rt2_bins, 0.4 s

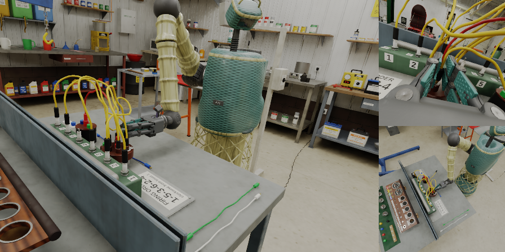R 815 -143 132, 97 -24 3, -24 -97 0, 12. Base. Camera 1486 366 467, -87 -36 -34, -41 91 11

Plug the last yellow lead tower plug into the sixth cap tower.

0 128 128 122 128 130 128 255 128 128 128
